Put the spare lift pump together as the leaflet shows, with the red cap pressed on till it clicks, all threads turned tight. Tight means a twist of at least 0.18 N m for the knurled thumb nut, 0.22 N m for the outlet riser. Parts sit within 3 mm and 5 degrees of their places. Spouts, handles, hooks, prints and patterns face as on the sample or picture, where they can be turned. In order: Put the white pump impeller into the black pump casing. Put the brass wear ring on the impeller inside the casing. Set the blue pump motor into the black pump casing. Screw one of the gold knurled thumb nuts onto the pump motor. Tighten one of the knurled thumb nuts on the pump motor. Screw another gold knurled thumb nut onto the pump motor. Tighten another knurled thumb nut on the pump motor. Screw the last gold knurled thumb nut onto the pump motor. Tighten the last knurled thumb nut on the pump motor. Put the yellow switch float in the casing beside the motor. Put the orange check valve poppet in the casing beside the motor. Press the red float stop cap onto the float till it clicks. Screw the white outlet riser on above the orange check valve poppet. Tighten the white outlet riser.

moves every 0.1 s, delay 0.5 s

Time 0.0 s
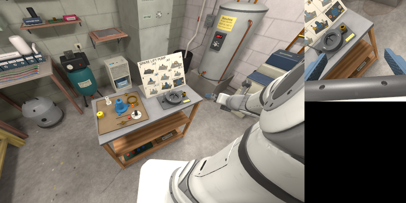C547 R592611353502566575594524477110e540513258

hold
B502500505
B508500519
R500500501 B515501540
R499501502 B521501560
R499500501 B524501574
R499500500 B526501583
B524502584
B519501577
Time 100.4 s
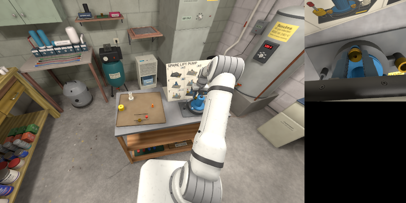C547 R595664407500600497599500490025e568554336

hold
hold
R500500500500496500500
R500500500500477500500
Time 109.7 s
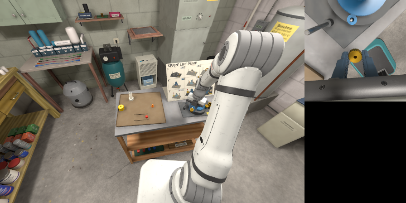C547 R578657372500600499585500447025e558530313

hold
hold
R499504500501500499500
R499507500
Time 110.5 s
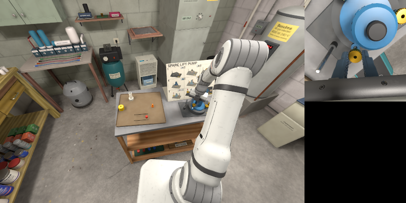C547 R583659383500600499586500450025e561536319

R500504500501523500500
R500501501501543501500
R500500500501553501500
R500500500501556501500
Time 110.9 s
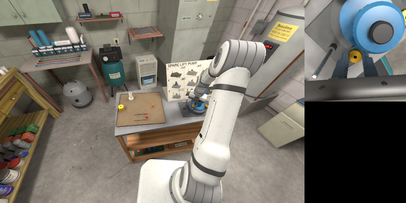C547 R583662383501600501587499450025e561537321

R500500500502556501500
R500500500502556501500
R500500500502556501500
R500500500502556501500
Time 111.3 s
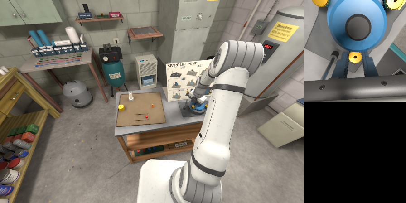C547 R583663383502600501550500413025e561537322

R500500500502556501500
R500500500502556501500
R500500501501556501500
R500500501501556501500
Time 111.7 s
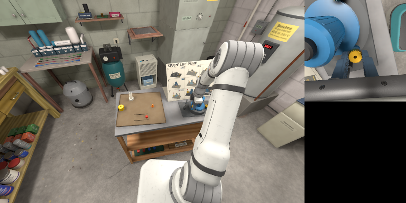C547 R583664383502600501469501405025e561537322

R500500501501556501500
R500500501502556501500
R500500501502556501500
R500499501502556501500
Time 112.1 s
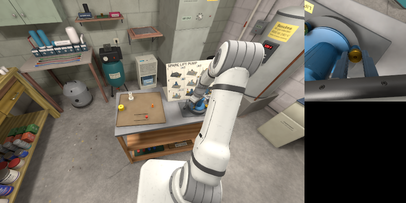C547 R583664383502600501409502459025e562537322

R500499501502556501500
R500499500502555501500
R500499500502555502500
R500499500502556502500
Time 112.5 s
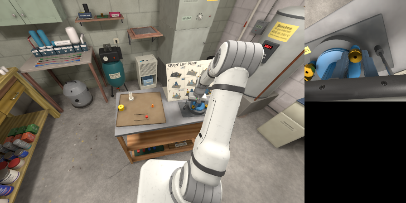C547 R583664383502600501405502531025e561537322

R500500500502556501500
R500500500502556500500
R500499500502556501500
R500499500502556501500
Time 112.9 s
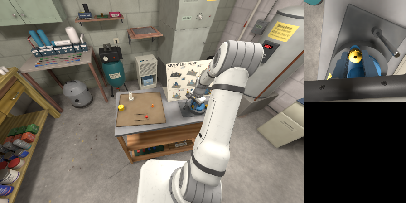C547 R583664383503600501458501591025e561537322

R500499500502556501500
R500499500502556501500
R500499500502556501500
R500499500501552501500
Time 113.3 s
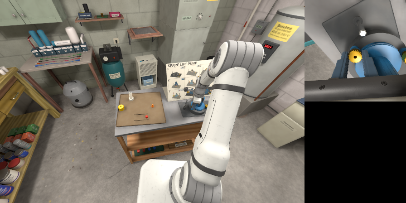C547 R583664383502600501548498587025e561537322

R500499500500533501500
hold
hold
hold
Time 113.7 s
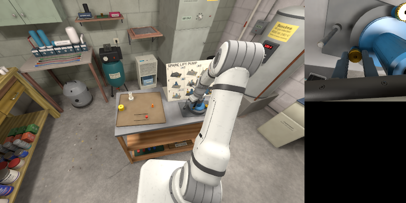C547 R583664383502600502597498523025e561537321

R500500500500503500510
R500500500500501500509
R500499500500480500500
R500500500499457499500
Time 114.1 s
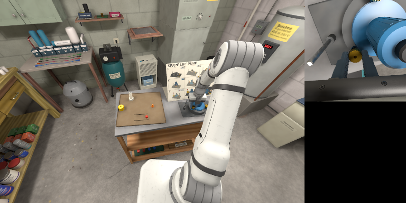C547 R583664383502600501600498494025e561537322

R500500500499446499500
R500500500499444499500
R500500500499444499500
R500500499499444499500
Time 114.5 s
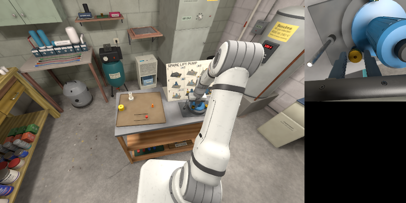C547 R583664383502600501600498504034e561537322

R500500500498445499500
R500499500498445499500
R500499500499444499500
R500500499499444499500
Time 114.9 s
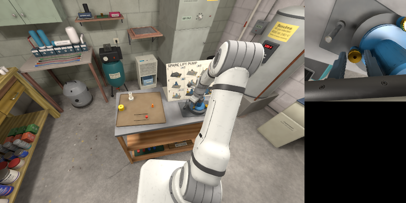C547 R583664383502600501573498568034e561537322

R500500499499444499500
R500500500499444499500
R500500500499444499500
R500500500498444499500
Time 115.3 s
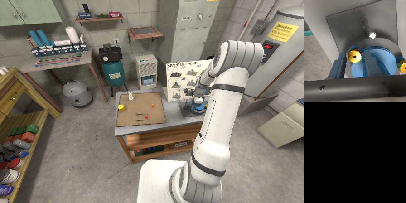C547 R583664383502600501489499599034e561537322

R500500500498444499500
R500499500499444499500
R500499500499444499500
R500500500499444499500
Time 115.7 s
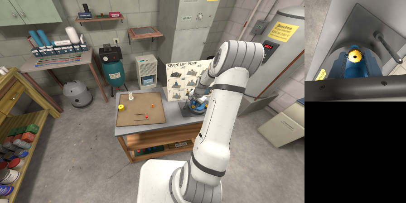C547 R583664383502600501419501559034e561537322

R500500500499445499500
R500500500499445499500
R500500500499444499500
R500500500499444499500
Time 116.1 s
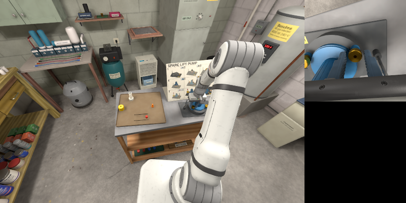C547 R583663383502600501402502479034e561537322

R500500500499444499500
R500499499499444499500
R500499499499444499500
R500500500499444499500
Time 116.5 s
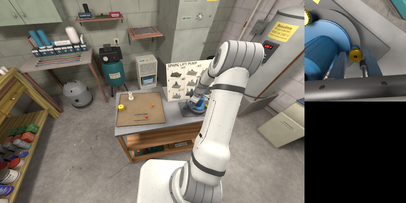C547 R583664383502600501449502414034e562537322

R500500500499444499500
R500500500499448499487
R500500500499465499500
R500500500500487499500
